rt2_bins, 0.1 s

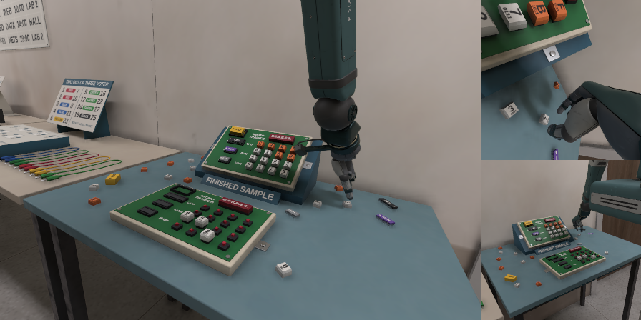R 675 -202 44, 5 -35 -93, 99 13 1, 15, tips 15 26 124, 15 68 126, 6 44 74. Base. Camera 63 -249 272, 82 50 -29, 53 -85 5

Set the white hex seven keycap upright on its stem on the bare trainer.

0 128 129 125 112 123 143 214 128 128 128 128 128 128 128 128 128 128 128 128
